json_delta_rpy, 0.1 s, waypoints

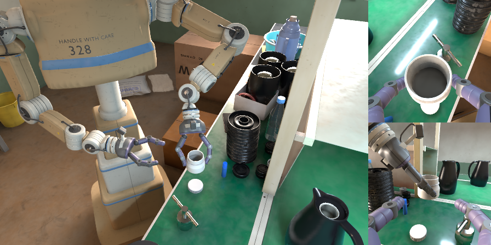R 397 96 210, 55 84 -5, 84 -55 0, 76, tips 0 -47 146, 0 46 147. L 465 209 186, 64 -18 -74, -28 -96 -1, 58, tips 0 37 146, 0 -37 146. Camera 1020 -46 861, -72 28 -63, 38 93 -2

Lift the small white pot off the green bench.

{"right": {"position": {"x": 0.1, "y": -0.2, "z": 0.0}, "rotation": {"roll": 0.0, "pitch": 0.0, "yaw": 0.1}, "thumb": {"thumb_x": 0.0, "thumb_y": 0.1, "thumb_z": 0.0}, "index": {"index_x": 0.0, "index_y": -0.5, "index_z": -0.3}}, "left": {"position": {"x": -22.3, "y": -36.5, "z": 36.7}, "rotation": {"roll": -0.5, "pitch": 0.0, "yaw": -12.4}, "grip": 0.35, "thumb": {"thumb_x": 0.0, "thumb_y": -17.7, "thumb_z": -3.3}, "index": {"index_x": 0.0, "index_y": 26.9, "index_z": -6.0}}}
